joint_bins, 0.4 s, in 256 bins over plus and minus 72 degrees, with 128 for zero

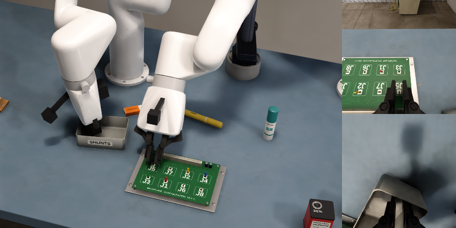R joints -12 -9 -1 164 12 32 35, 323 -379 34, -8 14 -99, -86 -51 0, 12. L joints 100 49 -44 106 -21 14 83, 417 -216 51, 65 -12 -75, -19 -98 0, 12. Camera 1351 -143 996, -75 -3 -66, -8 100 4

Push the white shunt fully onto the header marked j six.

128 129 128 128 128 127 128 0 108 105 142 139 134 117 114 26
